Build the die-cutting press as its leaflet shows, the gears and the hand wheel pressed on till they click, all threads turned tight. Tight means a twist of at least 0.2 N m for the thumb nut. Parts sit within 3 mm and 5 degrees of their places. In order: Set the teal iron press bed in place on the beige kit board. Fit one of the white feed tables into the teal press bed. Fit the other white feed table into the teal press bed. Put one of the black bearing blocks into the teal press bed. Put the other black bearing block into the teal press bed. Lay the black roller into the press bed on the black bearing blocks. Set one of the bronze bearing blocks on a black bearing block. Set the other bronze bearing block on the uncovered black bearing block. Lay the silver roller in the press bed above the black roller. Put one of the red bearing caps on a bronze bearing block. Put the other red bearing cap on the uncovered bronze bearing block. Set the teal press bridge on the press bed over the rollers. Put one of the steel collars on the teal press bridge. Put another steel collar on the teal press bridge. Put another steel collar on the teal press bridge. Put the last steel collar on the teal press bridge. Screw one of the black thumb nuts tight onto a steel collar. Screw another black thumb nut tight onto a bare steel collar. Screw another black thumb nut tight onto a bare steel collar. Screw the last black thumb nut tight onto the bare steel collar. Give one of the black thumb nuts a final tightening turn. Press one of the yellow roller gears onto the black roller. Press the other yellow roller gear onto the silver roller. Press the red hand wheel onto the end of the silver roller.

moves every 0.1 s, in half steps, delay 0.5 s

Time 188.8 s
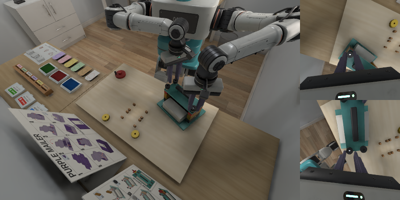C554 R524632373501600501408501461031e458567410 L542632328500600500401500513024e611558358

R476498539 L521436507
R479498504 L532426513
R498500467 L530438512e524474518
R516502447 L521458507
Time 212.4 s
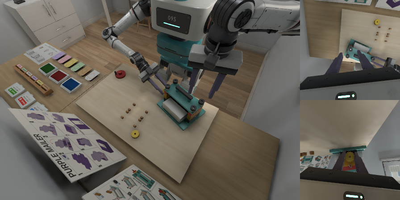C554 R517656373564541435576474559035e425622474 L541599324500600500406500535059e608551353

hold
hold
R506502494e501494489
R510502487e505496482
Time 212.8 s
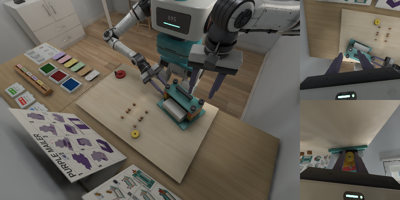C554 R518656371564541435576474559035e426624472 L541599324500600500406500535059e608551353

R513502485e509504480
R514502483e511508481
R518500476e515510477
R523500472e516512475
R523502472e516512475 L505504496
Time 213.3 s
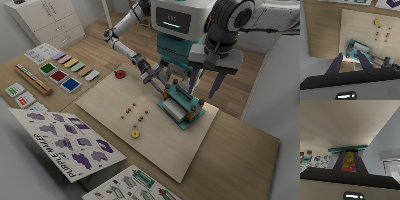C554 R519656370564541435577475559035e426623471 L541599324500600500406500535059e608551353

R522502473e516514479 L506504494
R514502483e509510491
R506502494e503506502
R500502500e501504507
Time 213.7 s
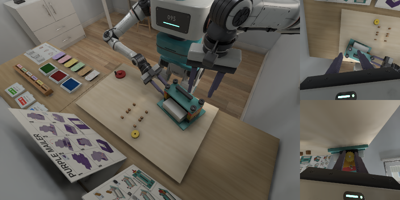C554 R519656369564541435576474559035e427623469 L541599324500600500406500535059e607551353

R497502505e499504511 L498500499
R497502505e498502508 L497500501
R497502505e499502506
R495502504e498500508 L497500501
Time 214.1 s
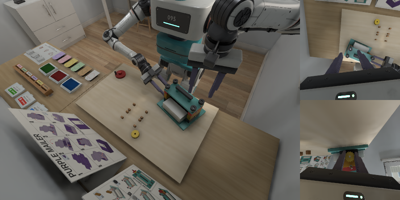C554 R519656369564542435576474559035e427623469 L541599324500600500406500535059e608551353

Re499500506
R498502503 L500500500
hold
hold
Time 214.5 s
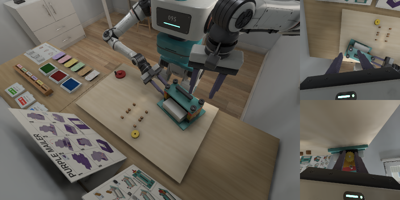C554 R519656370564541435577474559035e427623470 L542599323500600500406500535059e608551353

R499502502
R501500498501500498516
hold
R501500498498500499500 L500500500
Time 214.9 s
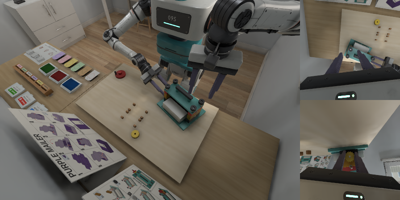C554 R519656370564541435577474559035e427623470 L541599324500600500406500535059e608551353

hold
hold
hold
R498500503
R486496517499500502500
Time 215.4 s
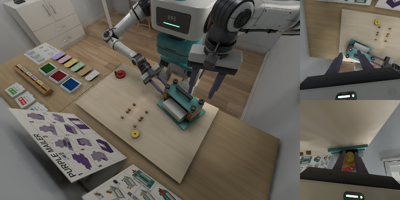C554 R519656370564541435576474559035e427623470 L541599324500600500406500535059e608551353

R473488531497498505500
R474468529487492523500
R481450521477488542500
R481440513473484552500
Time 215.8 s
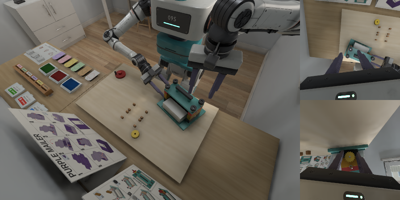C554 R519656369564541435576474559051e427623470 L541599324500600500406500535059e608551353

R478440506474482554500e478430478
R473448487475480553500
R468458466477478554505
R466472451479478555500
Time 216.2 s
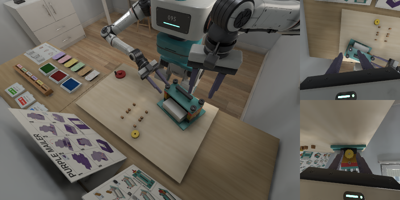C554 R515651375561544434576488563051e423619475 L541599324500600500406500535059e608551353

R466486442481476554500
R464494437481474554500
R464500437483474555500e518440451
R466504438486474554500
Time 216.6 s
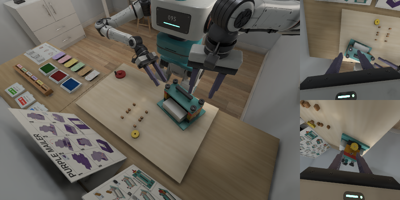C554 R509638374550554432563531571051e419606471 L541599324500600500406500535059e608551353

R467504436488472555500
R467504436489470556500
R464504437490470554500
R464504437493468553500
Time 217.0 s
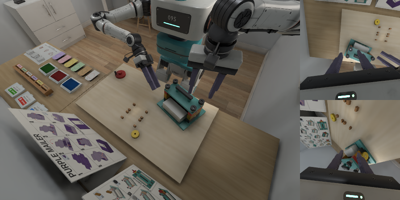C554 R501636361539563432529561574056e421592460 L541599324500600500406500535059e608551353

R466504438495468554500
R466502438497468554500
R466502438498466552500
R466502438500464553500
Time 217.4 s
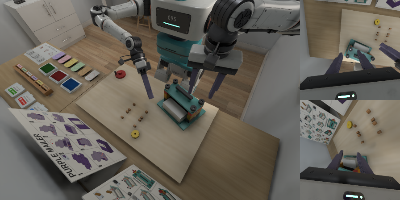C554 R494636347525571434484571569056e427580449 L541599324500600500406500535059e608551353

R466504438503464552500
R467502436506464551500
R466504438506464551500
R469508441508464548500
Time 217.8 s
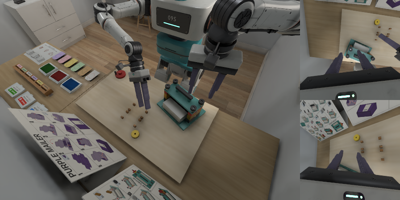C554 R486637333512577437442557558056e436574439 L541599324500600500406500535059e608551353

R472516448509468542500
R479528463505480528500
R488536480
R493526492
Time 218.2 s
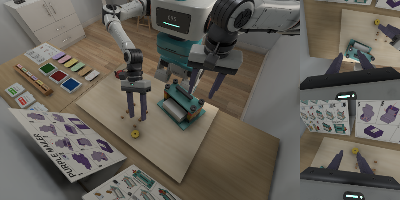C554 R479638319498581441411526538056e449573428 L541599324500600500406500535059e608551353

hold
R500500500500500500500
hold
hold
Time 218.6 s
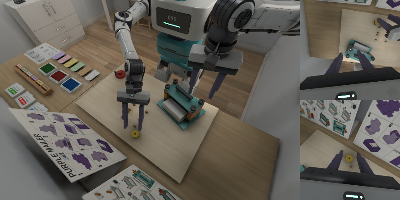C554 R473642309489582444402500521056e463578420 L541599324500600500406500535059e608551353

R500520500
R500544500
R500564500
R501572498
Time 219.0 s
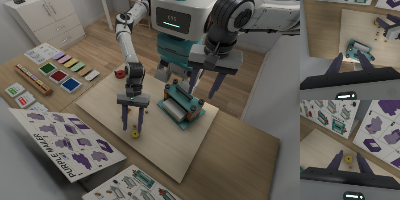C554 R473644309488582444402500521056e464580419 L541599324500600500406500535059e608551353

R500560500
R500540500
R500520500
hold
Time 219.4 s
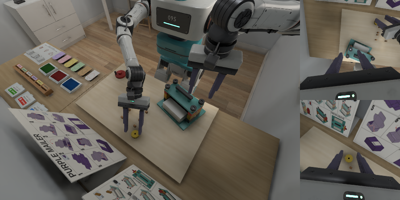C554 R473651309488582444402500521056e464583419 L541599324500600500406500535059e608551353

hold
R500502500500500500460
R500502500500500500460
R500502500500500500460
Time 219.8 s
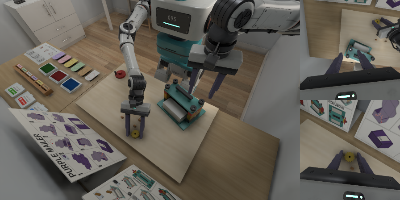C554 R473662309488582444402500521056e466590418 L541599324500600500406500535059e608551353

hold
R500502500500500500460
R500502500500500500490
R500502500500500500490
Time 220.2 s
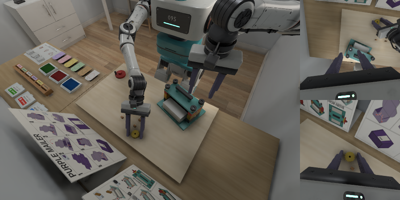C554 R473662309488582444402500521056e466591418 L541599324500600500406500535059e608551353

R500502500500500500490
hold
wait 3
R501478503
R502454505
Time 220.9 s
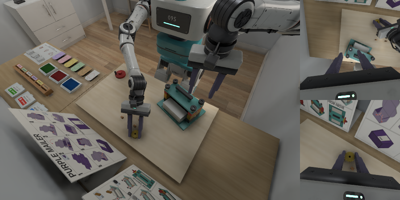C554 R473662309488582443402500521038e466590419 L541599324500600500406500535059e608551353

R509434521499506493500
R518432538497514480500
R521450548495524468500
R524474550495534456500
R528490552496538450500
R529496555499538449500e447488537
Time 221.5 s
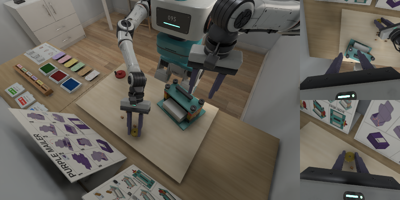C554 R473656310488582443402501521038e464587419 L541599324500600500406500535059e608551353

R527500554501536450500e453494535
R527502554502536451500e451508539
R527502554503536449500e453514538
R527500554506538448500e458514538
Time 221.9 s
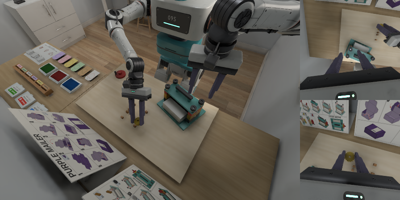C554 R479646320498581441413527540038e451577426 L541599324500600500406500535059e608551353

R529502555508536449500
R530502553510534450500
R528500552512534450500
R527500554515534449500
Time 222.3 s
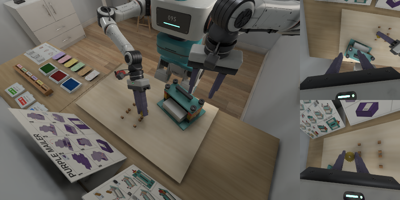C554 R485646332512579440443555561038e440577434 L541599324500600500406500535059e608551353

R527502554515534449500
R527500554517532450500
R527500554518532451500
R527500554521532450500
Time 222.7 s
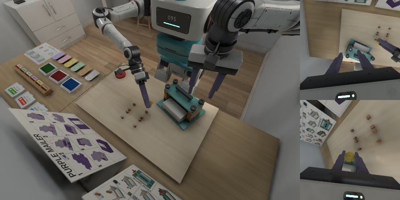C554 R491646344525575439486565575038e431581443 L541599324500600500406500535059e608551353

R529500555522530448500
R527500554524528449500e481528547
R526500556526526453500
R529500555529526452500
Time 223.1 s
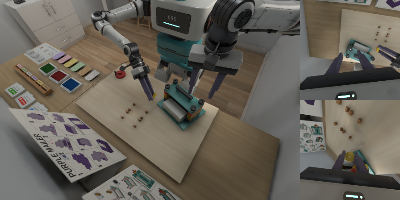C554 R497646356538570440530552580038e424588453 L541599324500600500406500535059e608551353

R528498552528524454500
R524498548526522457500
R518500538520516468500
R512500523514510478500
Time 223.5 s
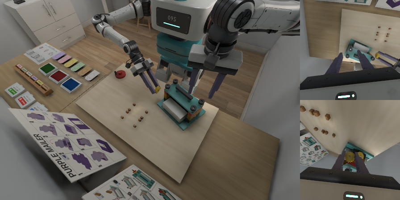C554 R503646368550564441563521575038e420596463 L541599324500600500406500535059e608551353

R512500507509504489500
R512500491
R510500487
R507500492
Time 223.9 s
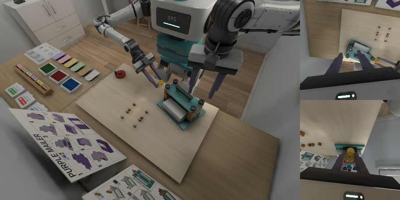C554 R509646380560557444576483563038e418602472 L541599324500600500406500535059e608551353

R502500497
hold
hold
hold
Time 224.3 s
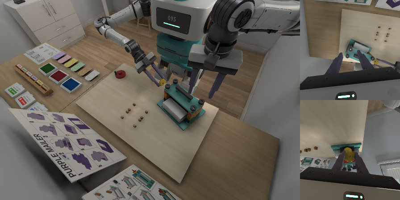C554 R511646380562555445576474559038e418605473 L541599324500600500406500535059e608551353

hold
R500500496
R504500493500502500500
R510500487
R514500483
R515500481
R512500482e507498479
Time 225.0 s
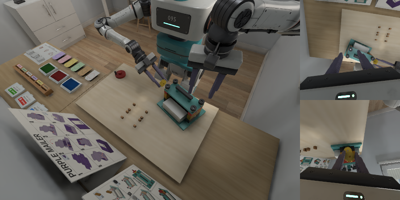C554 R512646379562555445576474559038e419605472 L541599324500600500406500535059e608551353

R506500490
hold
R500500500
hold
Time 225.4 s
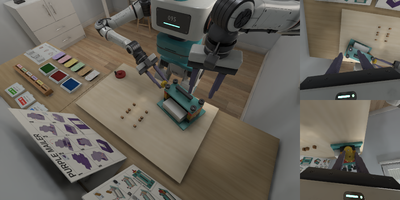C554 R514646377562555444577474559038e420606468 L541599324500600500406500535059e608551353

hold
R506500494
R511500485
R512500484
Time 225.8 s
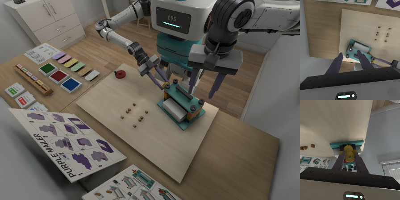C554 R515646374562555444577474559038e421605465 L541599324500600500406500535059e608551353

R511500485
R507500488
hold
hold
hold
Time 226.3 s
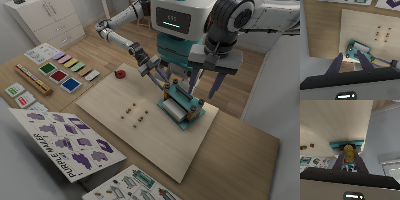C554 R517646373562555444577474559038e422606463 L541599324500600500406500535059e608551353

R504500493
R510500487
R512500484
R513500480
